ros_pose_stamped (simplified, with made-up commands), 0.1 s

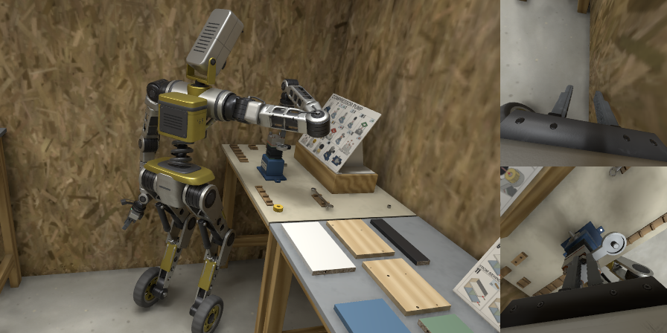R 240 -317 1003, 0 0 -100, -94 -34 0, 12. L 19 411 367, -23 46 -86, 83 56 8, 40. Base. Camera -1232 -899 1448, 84 41 -36, 48 -87 11
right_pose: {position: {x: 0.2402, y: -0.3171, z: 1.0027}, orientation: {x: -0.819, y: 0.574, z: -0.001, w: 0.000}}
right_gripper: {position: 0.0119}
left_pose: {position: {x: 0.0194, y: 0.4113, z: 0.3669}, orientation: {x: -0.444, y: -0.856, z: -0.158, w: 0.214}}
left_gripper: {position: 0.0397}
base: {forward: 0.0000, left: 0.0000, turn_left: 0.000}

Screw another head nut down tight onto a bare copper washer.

right_pose: {position: {x: 0.2392, y: -0.3175, z: 1.0018}, orientation: {x: -0.649, y: 0.761, z: -0.001, w: 0.000}}
right_gripper: {position: 0.0000}
left_pose: {position: {x: 0.0194, y: 0.4112, z: 0.3670}, orientation: {x: -0.444, y: -0.856, z: -0.158, w: 0.214}}
base: {forward: -0.0002, left: 0.0000, turn_left: 0.000}
